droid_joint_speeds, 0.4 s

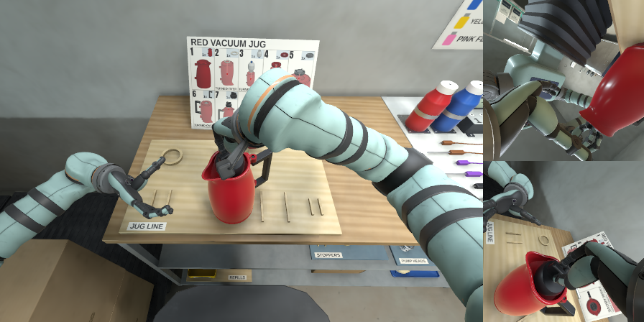R joints 65 23 -43 126 92 -132 99, 380 26 1087, 4 0 -100, 81 58 3, 6, tips 12 30 104, 17 48 106, 2 48 105. L joints 18 55 -26 103 -55 96 -41, 345 153 1042, 29 -93 21, 95 30 3, 81, tips 13 22 96, 18 -101 97, 3 -101 98. Torso joints 297. Base. Head 0 48. Camera 108 2 1419, 61 0 -79, 0 -100 0

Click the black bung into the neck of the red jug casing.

[-0.09, -0.03, -0.02, 0.00, -0.12, 0.04, -0.07, 1.00, 0.000, 0.000, 0.000, 0.000, 0.000, 0.000, 0.000, 0.000, 0.000, 0.01, 0.00, 0.00, -0.01, 0.00, 0.00, 0.00, 0.00, 0.000, 0.000, 0.000, 0.000, 0.000, 0.000, 0.000, 0.000, 0.000, -0.001, 0.000, 0.000, 0.000, 0.00, 0.00]
